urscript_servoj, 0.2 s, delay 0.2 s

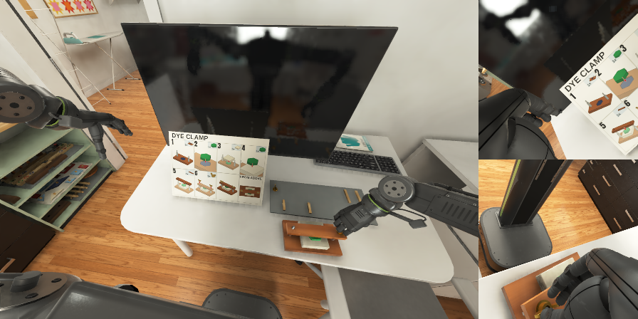R joints 88 71 -112 108 108 -66 -92, 387 -303 130, 11 -19 -98, -49 84 -22, 12, tips 13 27 105, 18 51 105, 4 52 105, -11 52 102, -23 54 92. L joints 32 118 -26 125 99 -50 26, 403 401 383, 0 0 -100, -100 0 0, 81, tips 13 10 103, 18 -89 104, 3 -90 105, -11 -90 102, -24 -88 86. Torso joints 742. Base. Camera 132 14 664, 69 12 -72, 17 -99 0
servoj([1.5424, 1.2354, -1.9527, 1.8814, 1.8885, -1.1558, -1.6055]) # right
rq_move(216) # right
set_thumb([0.013, 0.027, 0.105]) # right
set_index([0.018, 0.051, 0.105]) # right
set_middle([0.004, 0.052, 0.105]) # right
set_ring([-0.011, 0.052, 0.102]) # right
set_little([-0.023, 0.054, 0.092]) # right
servoj([0.5583, 2.0609, -0.4537, 2.1810, 1.7284, -0.8648, 0.4578]) # left
rq_move(0) # left
set_thumb([0.013, 0.010, 0.103]) # left
set_index([0.018, -0.089, 0.104]) # left
set_middle([0.003, -0.090, 0.105]) # left
set_ring([-0.011, -0.090, 0.102]) # left
set_little([-0.024, -0.088, 0.086]) # left
set_torso([0.742])
set_base([0.000, 0.000, 0.0000])

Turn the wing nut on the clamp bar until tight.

servoj([1.6712, 1.0787, -2.1128, 1.8193, 1.8833, -1.3625, -2.2195]) # right
rq_move(215) # right
servoj([0.5552, 2.0682, -0.4547, 2.1831, 1.7329, -0.8575, 0.4567]) # left
set_base([0.000, 0.000, 0.0002])
